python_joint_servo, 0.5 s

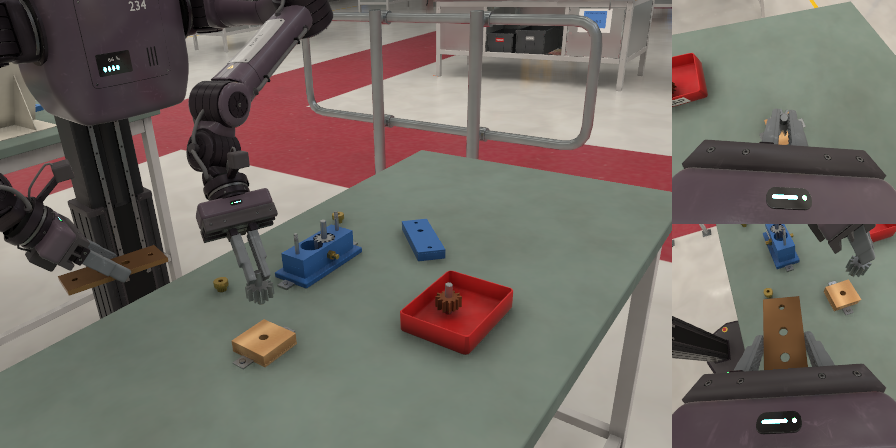R joints 100 84 -122 115 -42 25 -137, 411 -232 138, 11 67 -73, 99 -16 0, 58. L joints 92 5 -114 85 -42 -36 -35, 592 -99 128, 67 -23 -71, -32 -95 0, 11. Torso joints 830. Base. Camera 1230 -542 552, -66 63 -42, 71 70 -6
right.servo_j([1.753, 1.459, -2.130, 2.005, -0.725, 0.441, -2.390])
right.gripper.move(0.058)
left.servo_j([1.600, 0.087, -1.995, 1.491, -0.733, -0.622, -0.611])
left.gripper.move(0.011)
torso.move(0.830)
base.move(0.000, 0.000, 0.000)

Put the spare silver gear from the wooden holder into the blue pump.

right.servo_j([1.756, 1.463, -2.128, 2.006, -0.729, 0.444, -2.391])
right.gripper.move(0.048)
left.servo_j([1.647, 0.279, -1.904, 1.794, -1.101, -0.773, -0.211])
left.gripper.move(0.000)
